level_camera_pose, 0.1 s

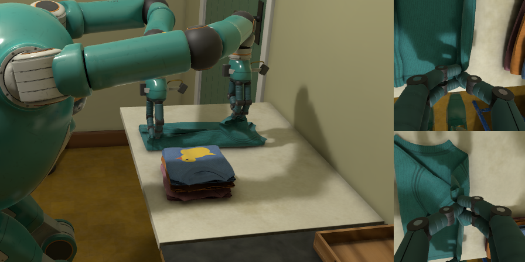R 141 545 1335, 3 99 -14, 33 -14 -93, 0, tips 0 -3 142, 12 5 144, -12 6 145. L -70 591 1275, 6 98 -21, 25 -22 -94, 0, tips 0 6 142, 12 -6 144, -12 -6 144. Base. Camera 1418, 2 41 91, 100 -6 0
R535636584503599486533486407000t500500500i500500500m500500500 L483648569506598479525478406000t500500500i500500500m500500500 B500500500

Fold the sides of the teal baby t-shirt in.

R534637587504599484538484409000t500518488i500485492m500484492 L482648570506597476524476406000t500481489i500515493m500515493
